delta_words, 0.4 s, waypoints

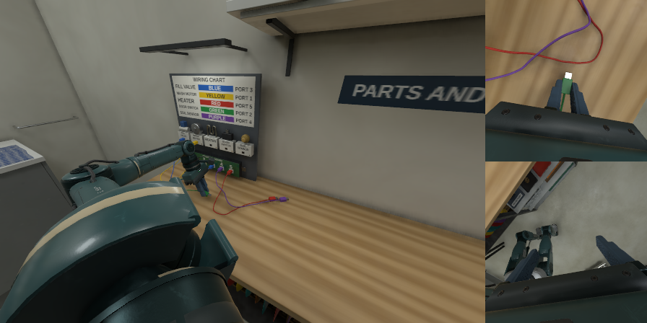R 405 199 -276, 0 100 0, 54 0 -84, 110. L -166 457 557, 28 96 -9, -31 0 -95, 17. Base. Head 57 29. Camera 502, 0 48 88, 100 0 0

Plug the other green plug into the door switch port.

R right 0 L right 7 up 73 away 22 ccw 32 tipright 4 close 17 B500500500
